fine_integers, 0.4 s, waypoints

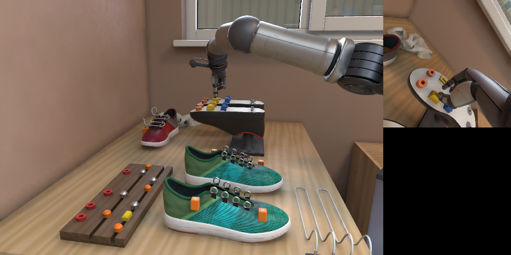R -34 -702 179, 0 -1 -100, -84 -55 1, 2, tips 14 30 103, 13 52 106, 5 37 63, -8 34 55. Base. Camera 855 111 382, -66 -70 -27, -73 68 0
-3400,-70166,17864,27537,-14883,61,233,1363,2957,10280,1332,5245,10566,527,3655,6257,-839,3371,5533,0,0,0

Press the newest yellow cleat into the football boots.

-3533,-70234,16823,27562,-15056,4,1145,1088,2048,10616,1289,5250,10618,526,3664,6233,-839,3372,5622,-16,-14,-4
